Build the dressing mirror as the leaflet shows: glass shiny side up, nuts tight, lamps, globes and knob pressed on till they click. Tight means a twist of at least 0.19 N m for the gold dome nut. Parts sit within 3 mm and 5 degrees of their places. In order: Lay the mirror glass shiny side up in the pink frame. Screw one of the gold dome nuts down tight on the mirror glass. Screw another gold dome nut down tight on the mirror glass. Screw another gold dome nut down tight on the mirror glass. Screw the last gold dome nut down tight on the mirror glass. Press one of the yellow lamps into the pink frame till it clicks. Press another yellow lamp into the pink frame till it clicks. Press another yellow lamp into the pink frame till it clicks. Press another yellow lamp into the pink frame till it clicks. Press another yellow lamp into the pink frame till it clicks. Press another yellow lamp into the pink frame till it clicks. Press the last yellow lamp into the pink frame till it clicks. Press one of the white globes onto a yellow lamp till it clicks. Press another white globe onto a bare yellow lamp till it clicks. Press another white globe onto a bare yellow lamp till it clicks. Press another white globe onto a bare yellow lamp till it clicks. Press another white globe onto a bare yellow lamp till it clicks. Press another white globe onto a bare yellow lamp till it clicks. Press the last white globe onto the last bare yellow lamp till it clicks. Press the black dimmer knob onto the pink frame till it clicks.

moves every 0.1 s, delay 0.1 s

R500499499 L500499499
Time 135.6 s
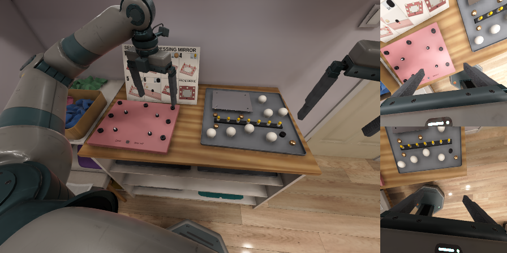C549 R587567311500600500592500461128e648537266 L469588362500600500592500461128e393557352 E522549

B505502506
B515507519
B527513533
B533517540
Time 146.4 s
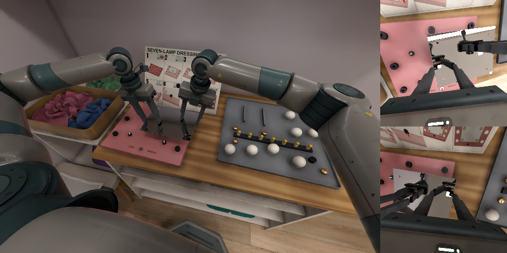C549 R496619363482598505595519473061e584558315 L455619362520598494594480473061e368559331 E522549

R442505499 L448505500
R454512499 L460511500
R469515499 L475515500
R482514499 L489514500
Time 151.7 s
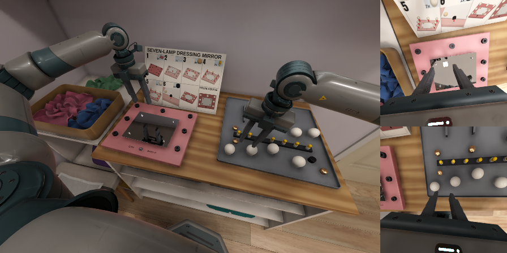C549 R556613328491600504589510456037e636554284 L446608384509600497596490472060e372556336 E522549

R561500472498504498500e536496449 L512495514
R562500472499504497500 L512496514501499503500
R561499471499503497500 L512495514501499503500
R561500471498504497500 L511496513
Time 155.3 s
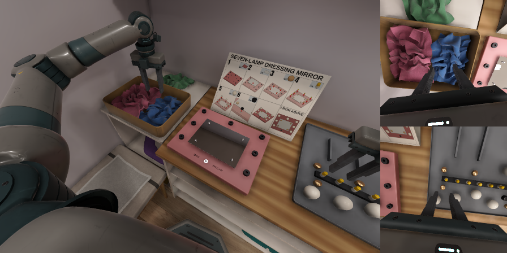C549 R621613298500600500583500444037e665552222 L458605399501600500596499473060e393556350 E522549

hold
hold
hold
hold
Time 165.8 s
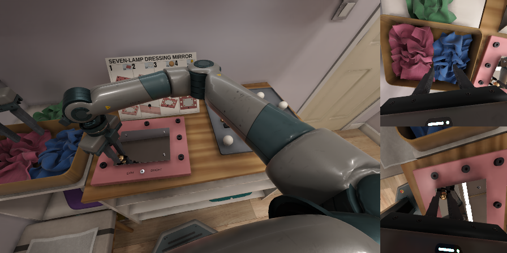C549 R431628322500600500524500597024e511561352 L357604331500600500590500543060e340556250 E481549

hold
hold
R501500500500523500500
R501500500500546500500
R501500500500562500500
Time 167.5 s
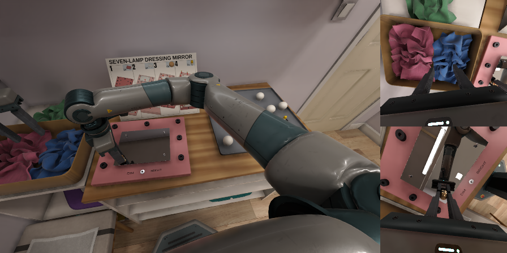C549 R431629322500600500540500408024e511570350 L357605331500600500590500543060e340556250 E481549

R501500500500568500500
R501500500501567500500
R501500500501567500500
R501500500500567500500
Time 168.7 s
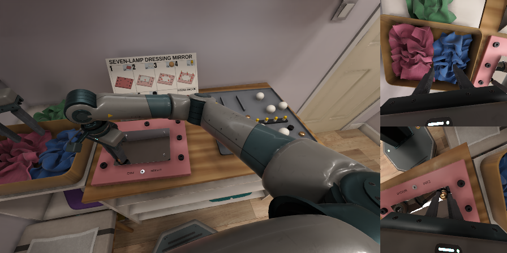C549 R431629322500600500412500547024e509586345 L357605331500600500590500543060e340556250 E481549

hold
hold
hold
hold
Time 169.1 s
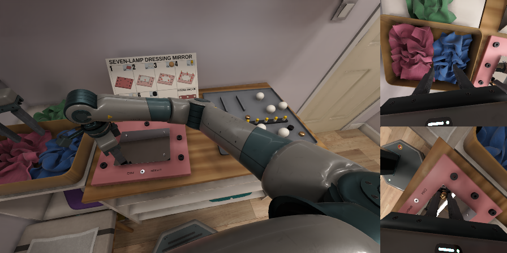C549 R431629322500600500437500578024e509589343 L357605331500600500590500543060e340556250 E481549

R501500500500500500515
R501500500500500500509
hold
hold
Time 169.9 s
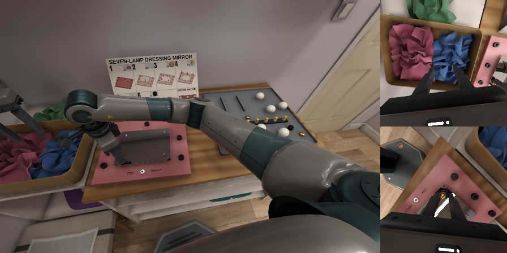C549 R432629322500600500433500574033e509589344 L357605331500600500590500543060e340556250 E481549

R501498499500450500500e505450519
R502498500500440500500
R502499499499436501500
R501499499499435501500
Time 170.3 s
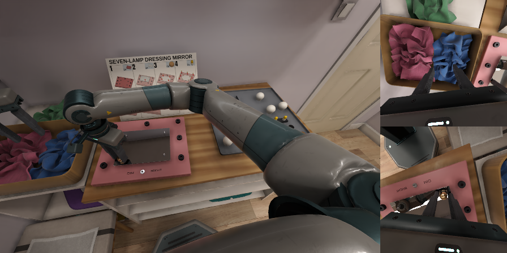C549 R431629322501600501403501523033e510574349 L357605331500600500590500543060e340556250 E481549

R501499499500435501500
R501499499500435500500
R501499499500435500500
R501499500500434500500
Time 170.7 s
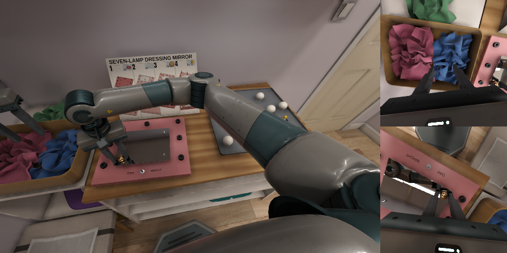C549 R431629322500600500415500447033e511569350 L357605331500600500590500543060e340556250 E481549

R501499500500434500500
R501498500500435500500
R501499499500435500500
R501499499500435500500
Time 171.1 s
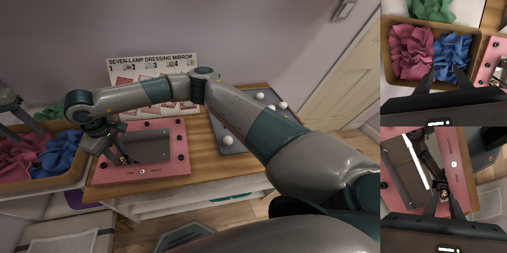C549 R432629322500600501479501402033e511566351 L357605331500600500590500543060e340556250 E481549

R501499499500434500500
R502499499499434500500
R502499499499435500500
R501499500500435500500
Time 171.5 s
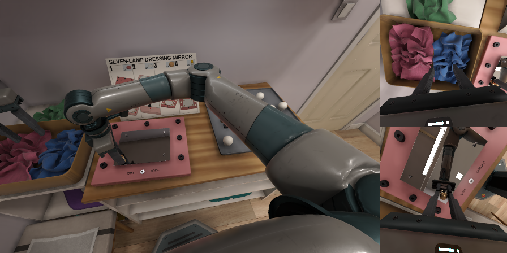C549 R432629322500600500556500417033e511563351 L357605331500600500590500543060e340556250 E481549

R501499500500435500500
R501499499500434500500
R501499499500435500500
R501499499500435500500
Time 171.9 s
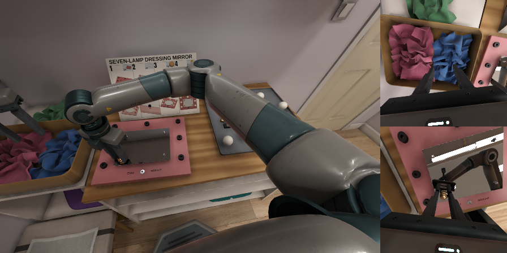C549 R431629322500600500598500482033e511560352 L357605331500600500590500543060e340556250 E481549

R501499500500435500500
R501499500500434500500
R501499500500434500500
R501499499500435500500
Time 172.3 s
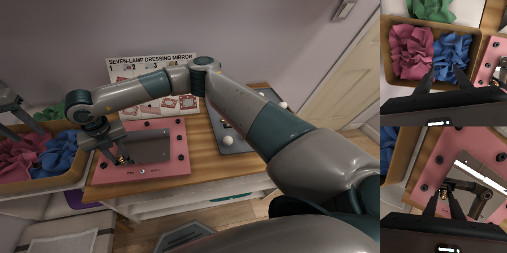C549 R431629322500600500582500558033e511558352 L357605331500600500590500543060e340556250 E481549

R502499499500435500500
R502499499500435500500
R501499499500438500500
R501499499500457500500
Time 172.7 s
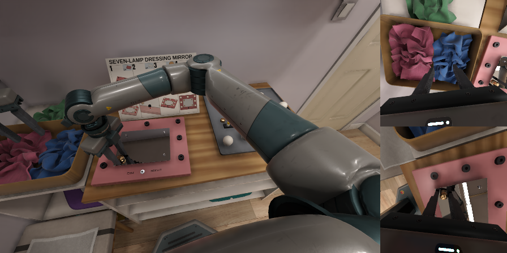C549 R432629322500600500516500599033e511557352 L357605331500600500590500543060e340556250 E481549

R501499499500478500500
hold
R501498500500498500467
hold
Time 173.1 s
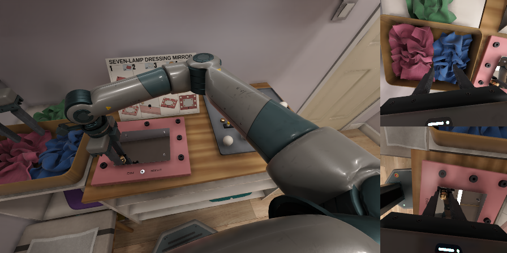C549 R432629322500600500488500599033e511556352 L357605331500600500590500543060e340556250 E481549

hold
hold
R501499499500504500500
R501499499500523500500
R501499499500545500500
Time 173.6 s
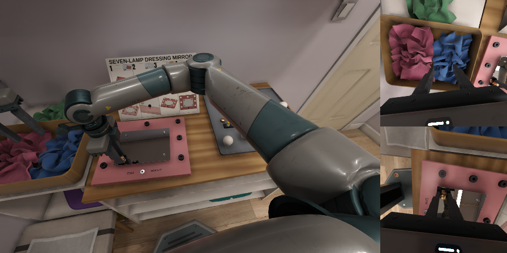C549 R432629322500600500488500599024e511556352 L357605331500600500590500543060e340556250 E481549

R501499499500561500500
R501499499500567500500
R501499500501568500500
R501499500501568500500e500510499
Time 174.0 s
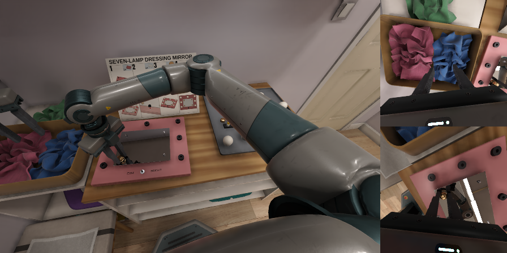C549 R431629322500600500549500587024e511557352 L357605331500600500590500543060e340556250 E481549

R501499500501568500500
R501499500500568500500
R501499500500568500500
R501499500500568500500
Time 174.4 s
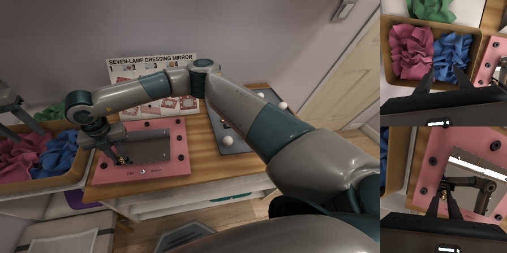C549 R431629322500600500597500522024e511560352 L357605331500600500590500543060e340556250 E481549

R501499500500568500500
R501499500501568500500
R501499500501569500500
R501499500500569500500
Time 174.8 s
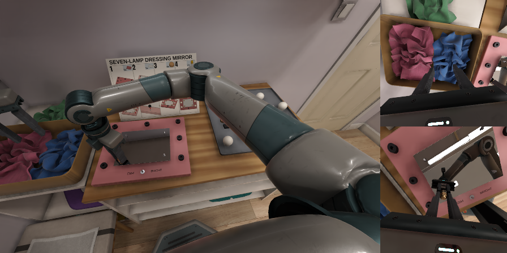C549 R431629322500600500582500443024e511562352 L357605331500600500590500543060e340556250 E481549

R502499500500568501500
R502499500500568501500
R502499499500568500500
R502499499500568500500
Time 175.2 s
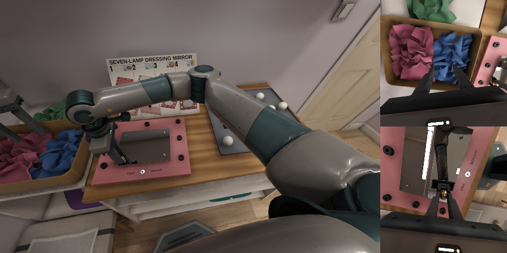C549 R431629322500600500513500401024e511565351 L357605331500600500590500543060e340556250 E481549

R502499499500568500500
R502499499500568500500
R502499499500568500500
R502499499500568500500
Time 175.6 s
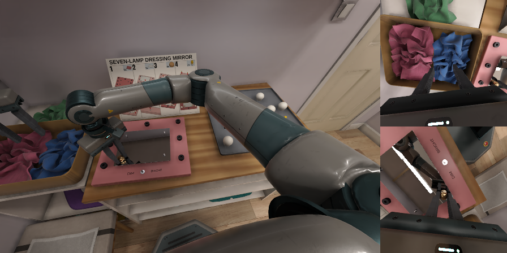C549 R432629322500600500436500423024e511568351 L358605331500600500590500543060e340556250 E481549

R501499499500568500500
R501499499500568500500
R501499499500568500500
R501499499500568500500
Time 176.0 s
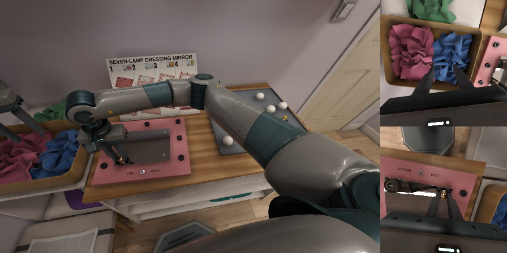C549 R431630322500600500400500496024e511571350 L357605331500600500590500543060e340556250 E481549

R501499499500569500500
R501499499500565500500
R501499499500545500500
R501499499500523500500
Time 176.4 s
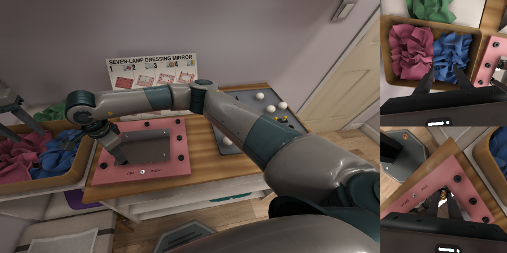C549 R431630322500600500429500570024e511575349 L357605331500600500590500543060e340556249 E481549

hold
hold
hold
R501499499500500500515
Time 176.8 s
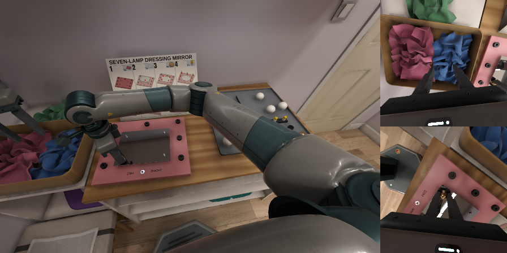C549 R431630322500600500445500583024e510577348 L357605331500600500590500543060e340556249 E481549

R501499499500500500509
hold
hold
R502499500500499500500
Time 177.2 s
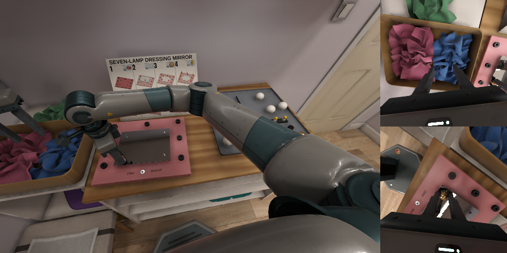C549 R431630322500600500445500583033e510577348 L357605331500600500590500543060e340556250 E481549

R502499500500492500500
R501499500500482500500
R501499499500465500500
R501499499500449500500
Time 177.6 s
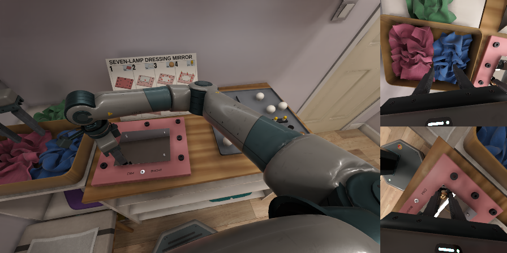C549 R432630322501600500434500575033e510576349 L357605331500600500590500543060e340556250 E481549

R501499499500438500500
R501499500500434500500
R501498500499433500500
R502499500499433500500
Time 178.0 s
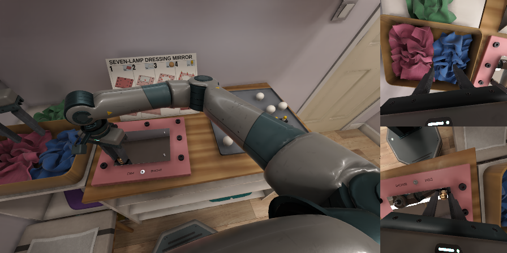C549 R431630322501600501401500511033e510572350 L357605331500600500590500543060e340556250 E481549

R501499499499433501500
R501499499500433501500
R501499499500433501500
R501498500500433500500e499493501
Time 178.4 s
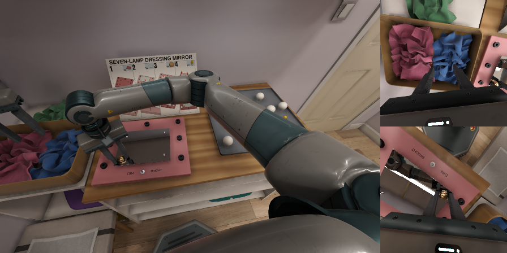C549 R431630322500600500424500435033e511568351 L357605331500600500590500543060e340556250 E481549

R501499499500433500500
R501499499500433500500
R501499499500433500500
R502499500500433500500
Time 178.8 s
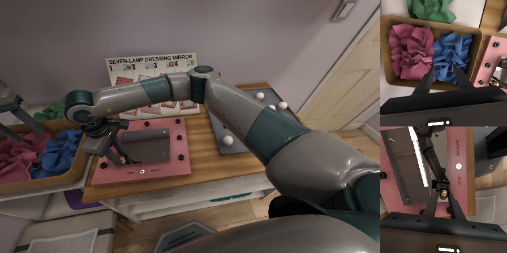C549 R431629322500600500495500400033e511565351 L357605331500600500590500543060e340556250 E481549

R502499499500433500500
R501499499500433500500
R501499499500433500500
R501499500500433500500
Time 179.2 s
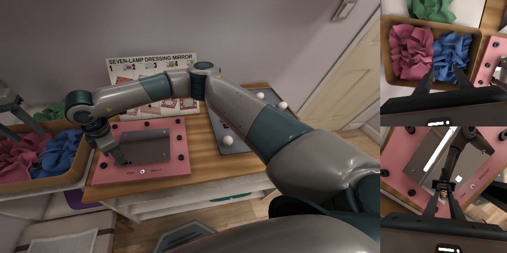C549 R432629322500600500570500428033e511562352 L357605331500600500590500543060e340556250 E481549

R501499500500434500500
R501499500500434500500
R501499499500433500500
R501499499500433500500
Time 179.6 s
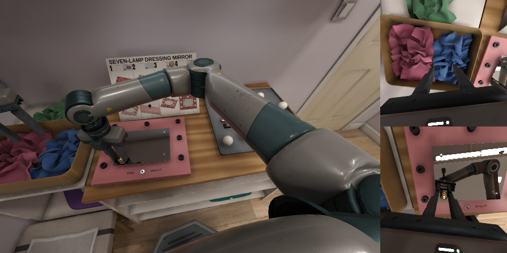C549 R431629322500600501600500501033e511559352 L357605331500600500590500543060e340556250 E481549

R501499499500433500500
R502499500500433500500
R502499500500433499500
R501499500500433499500
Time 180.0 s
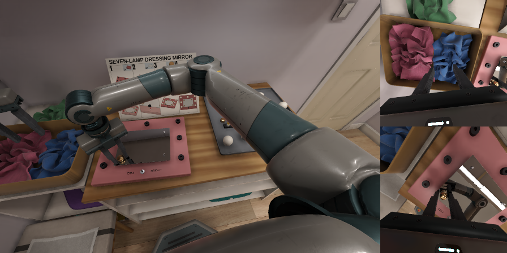C549 R432629322500600500567500574033e511557352 L357605331500600500590500543060e340556250 E481549

R501499499500433500500
R501499499500437500500
R501499499500456500500
R501498499500477500500
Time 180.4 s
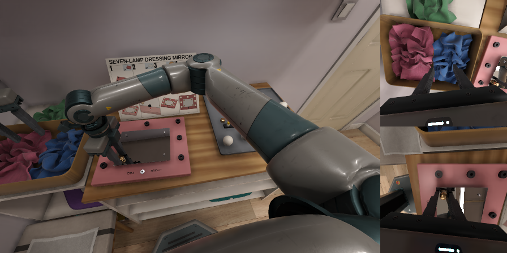C549 R432629322500600500495500600033e511556352 L357605331500600500590500543060e340556250 E481549

hold
R501499500500498500467
hold
hold
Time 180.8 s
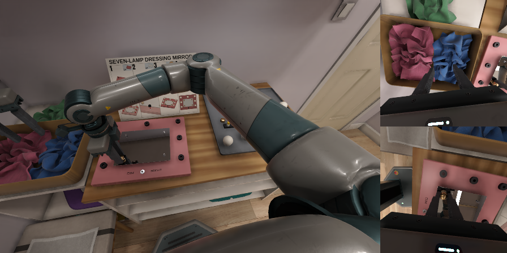C549 R431629322500600500483500599024e510556352 L357605331500600500590500543060e340556250 E481549

hold
R501499499500504501500
R501499499500524501500
R501499499500545500500
R501499499500560500500
